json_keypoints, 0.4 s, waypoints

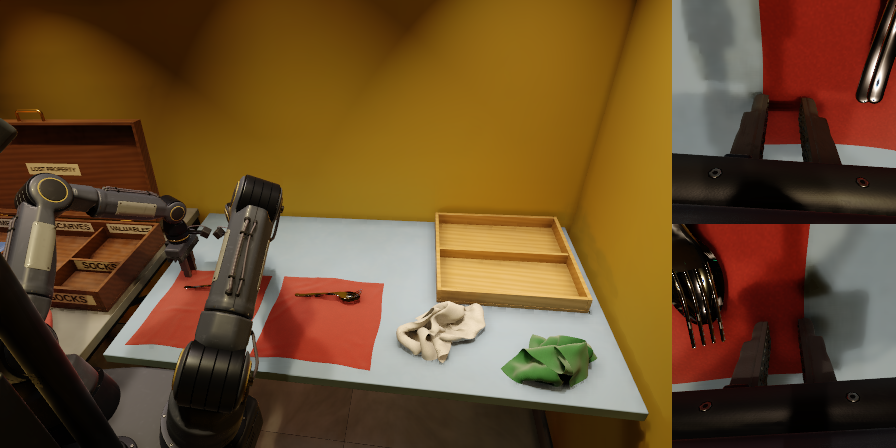R 566 -65 797, 0 0 -100, 100 0 0, 22. L 570 148 796, 0 0 -100, -100 0 0, 24. Base. Camera -357 -533 1634, 81 18 -56, 17 -98 -7
{"right": {"points": [566.6, -64.9, 917.4, 545.6, -64.6, 797.4, 587.3, -64.8, 797.4]}, "left": {"points": [569.9, 147.4, 916.4, 547.9, 148.0, 796.4, 591.8, 147.8, 796.4]}, "base": [0.0, 0.0, 0.000]}

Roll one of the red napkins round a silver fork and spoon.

{"right": {"points": [565.7, -64.5, 910.3, 544.8, -64.3, 790.4, 586.4, -64.5, 790.3]}, "left": {"points": [569.4, 147.1, 909.4, 549.0, 147.8, 789.5, 589.8, 147.6, 789.4]}, "base": [0.1, 0.1, 0.000]}
